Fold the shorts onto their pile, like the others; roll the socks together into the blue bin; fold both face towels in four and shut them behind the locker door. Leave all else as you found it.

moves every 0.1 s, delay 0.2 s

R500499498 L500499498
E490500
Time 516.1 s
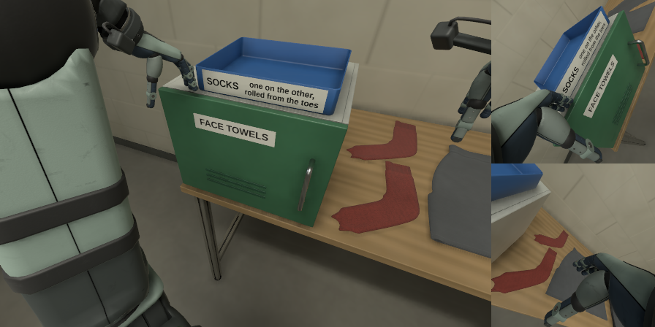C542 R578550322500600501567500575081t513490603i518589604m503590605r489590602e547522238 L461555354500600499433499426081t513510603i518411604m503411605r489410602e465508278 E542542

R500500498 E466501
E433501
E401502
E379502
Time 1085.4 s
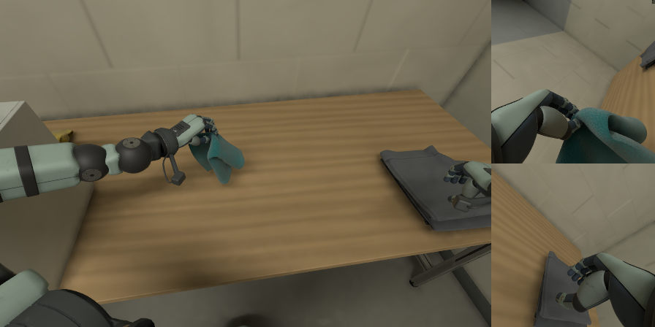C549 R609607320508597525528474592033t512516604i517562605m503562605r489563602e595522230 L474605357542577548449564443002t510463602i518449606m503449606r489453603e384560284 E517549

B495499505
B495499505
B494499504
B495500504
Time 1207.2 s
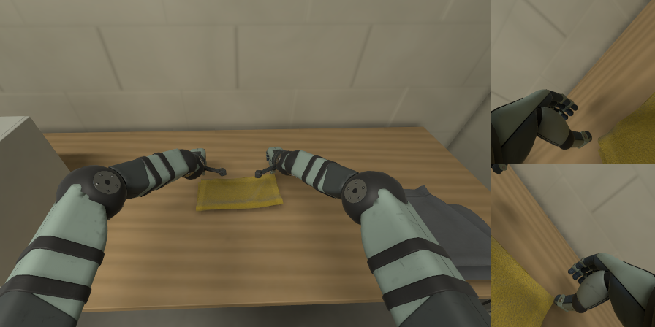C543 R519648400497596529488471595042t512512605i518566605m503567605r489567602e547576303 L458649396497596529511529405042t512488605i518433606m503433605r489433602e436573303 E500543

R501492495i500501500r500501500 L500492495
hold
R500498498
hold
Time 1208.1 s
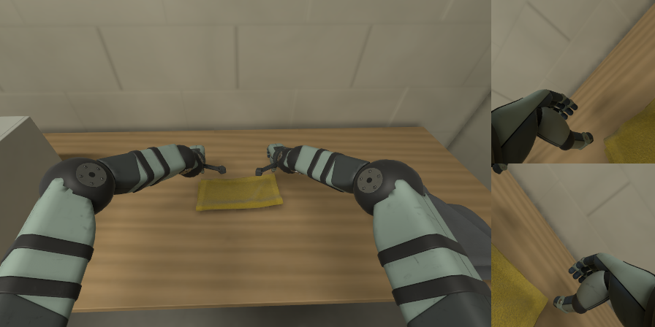C543 R519643398497595531488469594045t512510605i518568605m503568605r489569602e550570302 L458644395496595530511531405045t513490605i518432606m503432605r489432602e434569302 E500543

B507513476
B512522459
B517529446
B520533437
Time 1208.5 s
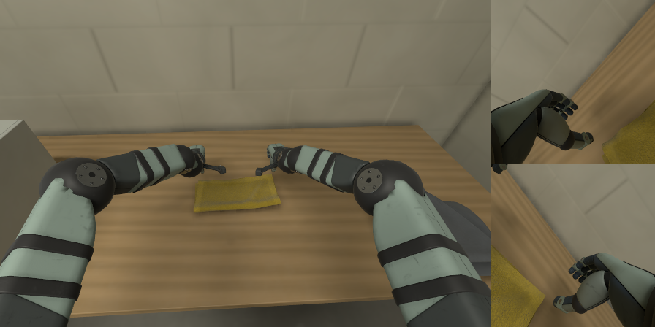C543 R519643398497595531488469594045t512510605i518568605m503568605r489569602e549571303 L457644395496595531511531406045t513490605i518432606m503432605r489432602e433569303 E500543

B521535433
B520534434
B518531440
B515526451
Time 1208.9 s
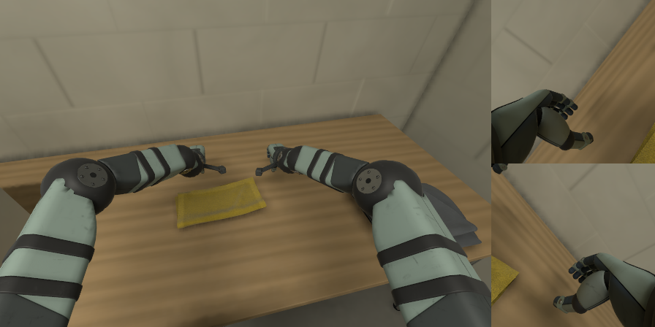C543 R519643398497595531488469594045t512510605i518568605m503568605r489569602e550571302 L458645395496595530511530405045t513490605i518432606m503432605r489432602e435569302 E500543

B511519465
B506509482
hold
hold
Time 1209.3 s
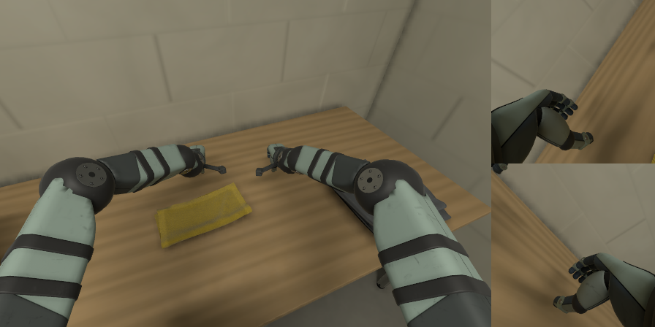C543 R519643398497595531488469594045t512510605i518568605m503568605r489569602e550570302 L458644394496595530511531405045t513490605i518432606m503432605r489432602e435569302 E500543

R502498497
hold
hold
hold
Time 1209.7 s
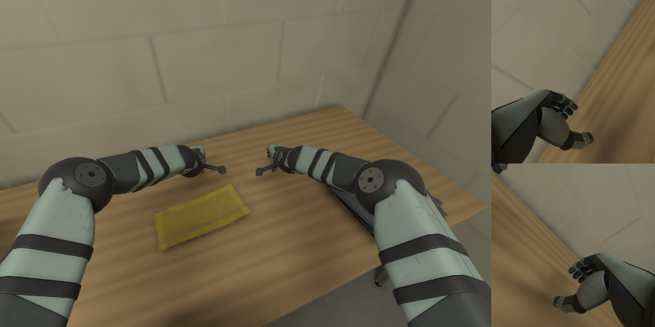C543 R519643398497595531488469594045t512510605i518568605m503568605r489569602e549570303 L458644395496595531511531406045t513490605i518432606m503432605r489432602e433569303 E500543

hold
hold
hold
R501499497 L500499497
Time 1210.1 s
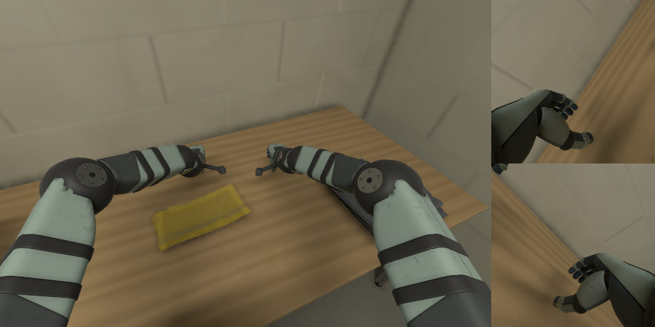C543 R519643398497595531488469594045t512510605i518568605m503568605r489569602e550570302 L458644394496595530511531405045t513490605i518432606m503432605r489432602e434569302 E500543

R504498494 L497499492500503500500
R509495490500501500500 L493498485499506500500t500499500r500501500
R515492484500503500500 L489497477499508500500i500501500m500501500
R519491479499503500500 L487496470498511501500
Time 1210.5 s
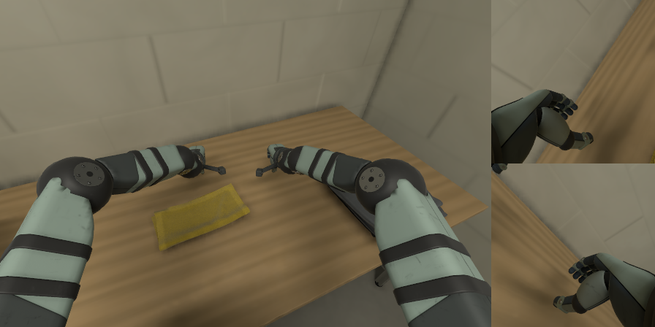C543 R520643396497595531488469594045t512510605i518568605m503568605r489569602e552568302 L457644392497595530508530405045t513490605i518432606m503432605r489432602e430566301 E500543

R522490476499503500500 L485497466498514501500t500495500i500503500
R525489475499504500500 L484498465498515500500t500499500i500501500m500501500r500501500
R525488475499504500500 L484498465497515500500t500496500i500503500m500502500
R525487476499504500500 L484498466497515501500t499500500i500501500r500501500
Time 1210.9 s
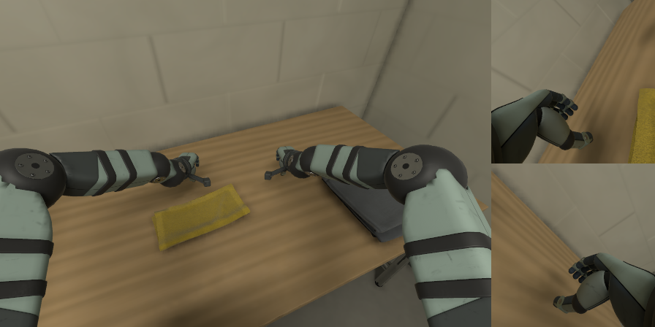C543 R527640389498595530492470595045t512510605i518568605m503568605r489569602e559560300 L452643382500596528494528404043t513488605i518433606m503433605r489432602e419560297 E500543

R526487476499504500500 L485499468498515501500r500501500e469497481
R526486476499504500500 L486499470498515500500m500501500r500501500
R525486477499504500500 L486499473497516500500r500501500
R525486477499503500500 L487499475497516501500i500501500r500501500
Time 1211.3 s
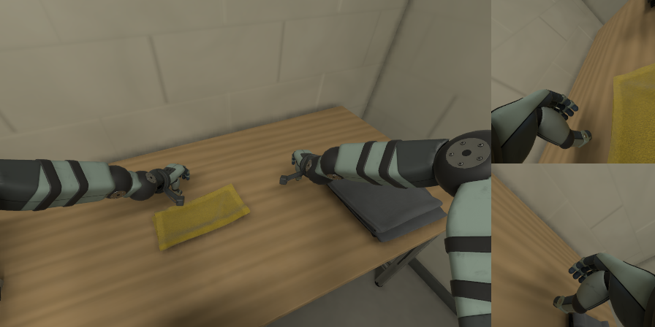C543 R540634378500596529499471596045t512510605i518568605m503568605r489569602e571549293 L445643366506597524470525408039t512486605i518435606m503434605r489433602e401555286 E500543

R525486477499503500500 L488500477498515501500
R526485478499502500500 L488500478498515501500t500499500
R525484479e526491478 L488503480498516501500
R525484478e527492476 L489505481498516501500
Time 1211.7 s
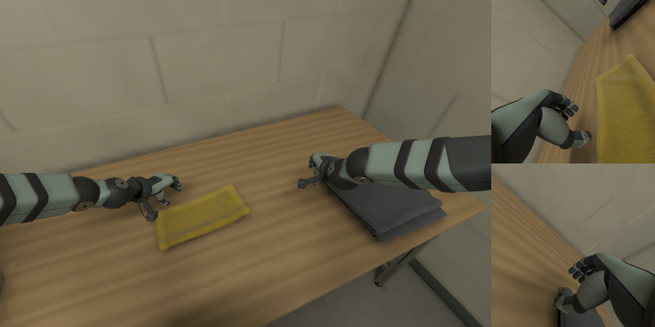C543 R549628369501596528503472596045t512510605i518568605m503568605r489569602e579544287 L440643357510598519451522416039t512487605i518435606m503435605r489434602e395554281 E500543

R526484479499499500500 L490508482498515502500
R525482480 L490511483499515502500
R525482480499499500500 L490514485499515502500
R524482480499499500500 L491515486498515502500
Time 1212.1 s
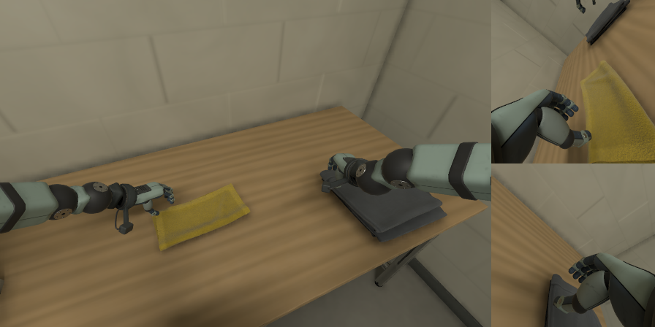C543 R560622360501596527503473596045t512510605i518568605m503568605r489569602e590539276 L435645349512598514432518429038t512486605i518436606m503435605r489434602e391555277 E500543

R522483482 L492515488498514502500
R520485484500499500500 L494513490499512501500
R516488487 L495511493499510501500
R512491491499499500500 L497508495499507501500
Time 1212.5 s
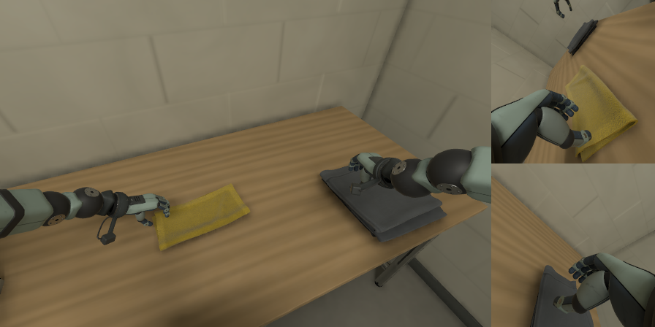C543 R571614352501596526502474596045t512510605i518568605m503568605r489569602e599537263 L431652343512599509418515446038t512486605i518436606m503435605r489434602e390558278 E500543

R506495495 L498503498
R502498498 L499501499500501500500
hold
L500499499
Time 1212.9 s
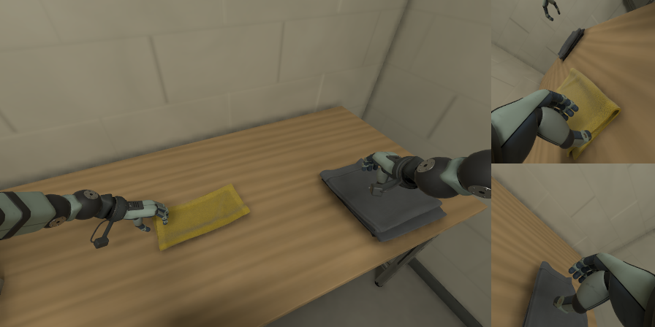C543 R576610349500597526501474597045t512510605i518568605m503568605r489569602e603537256 L429655341512599506412514454038t512486605i518436606m503435605r489434602e391561280 E500543

hold
hold
E507503
E527510
E549519
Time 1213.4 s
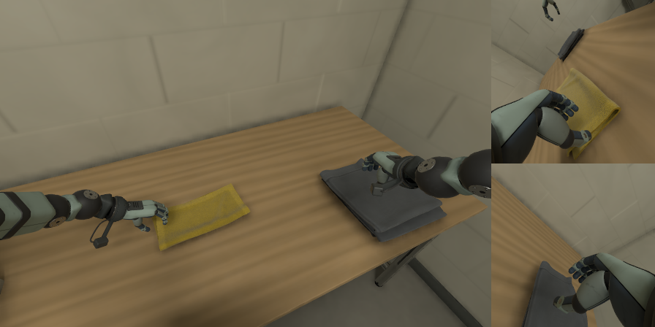C543 R576610349500597526501474597045t512510605i518568605m503568605r489569602e603537256 L429655341512599506412514455038t512486605i518436606m503435605r489434602e391561280 E500543

E558523
E545518
hold
hold
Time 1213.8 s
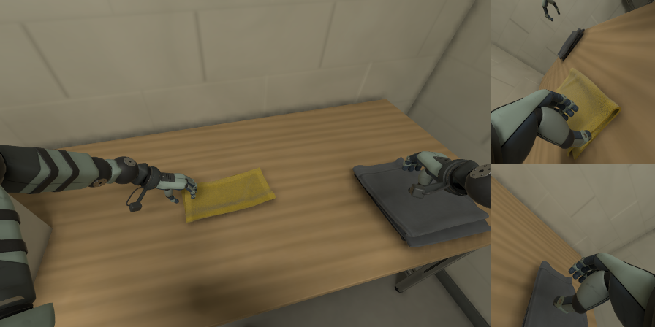C547 R597609332505597525519474595045t512510605i518568605m503568605r489569602e607535236 L452653352513599504405514472038t512486605i518436606m503435605r489434602e403559299 E511547

hold
hold
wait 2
L500502499
L499504499
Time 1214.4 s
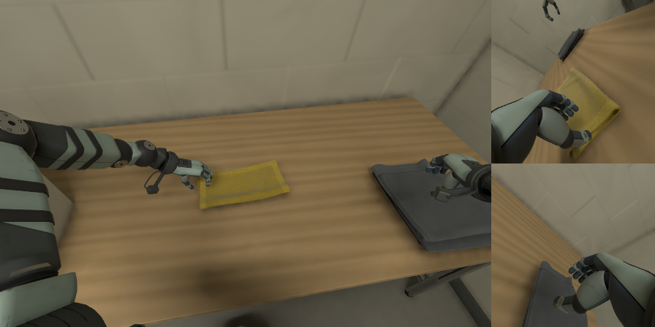C549 R603608326507597525524474594045t512510605i518568605m503568605r489569602e607535229 L459653354513599503404514478038t512486605i518436606m503435605r489434602e407559305 E514549

L499507499
L499510498
L498511498
L498510499
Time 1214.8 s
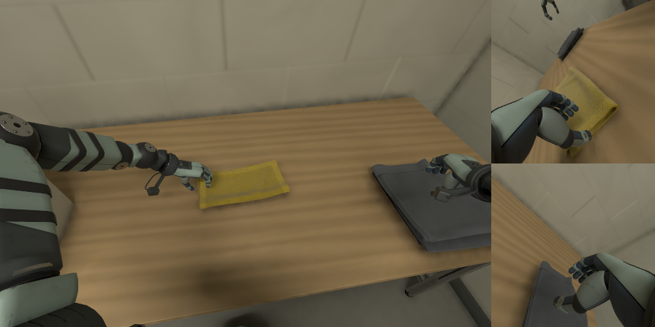C549 R603608326507597525524474594045t512510605i518568605m503568605r489569602e607535229 L459656354513599503404514478038t512486605i518436606m503435605r489434602e408560305 E514549

L499509499
L500508499
L501506499
L500506499
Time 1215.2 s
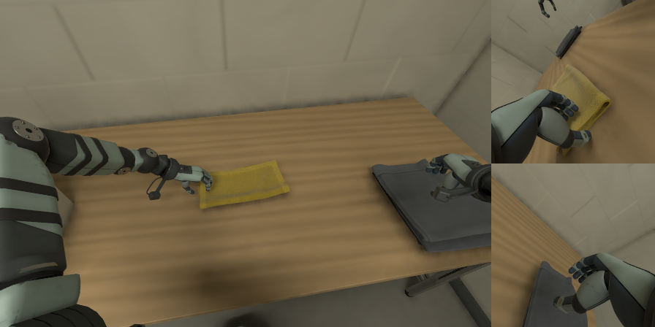C549 R603608326507597525524474594045t512510605i518568605m503568605r489569602e607535229 L459660354513599503404514478038t512486605i518436606m503435605r489434602e408563307 E514549

L500505499
L500503499
L500502499
hold
